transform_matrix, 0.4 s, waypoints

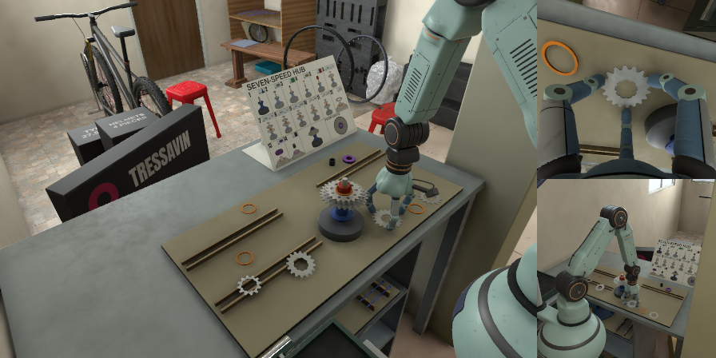R 367 -110 848, 1 0 -100, 30 95 0, 68, tips 0 -43 146, 36 21 146, -36 21 147. Base. Camera -4 570 1490, 65 -50 -58, -63 -77 -4
matrix: -0.953 0.302 0.011 0.367 0.302 0.953 0.002 -0.110 -0.010 0.005 -1.000 0.848; gripper: 0.068; thumb: 0.000 -0.043 0.146; index: 0.036 0.021 0.146; middle: -0.036 0.021 0.147
base: 0.000 0.000 0.000

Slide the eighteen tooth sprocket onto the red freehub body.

matrix: -0.956 0.293 0.002 0.367 0.293 0.956 -0.003 -0.110 -0.003 -0.002 -1.000 0.844; gripper: 0.059; thumb: 0.000 -0.038 0.146; index: 0.033 0.019 0.146; middle: -0.031 0.019 0.147
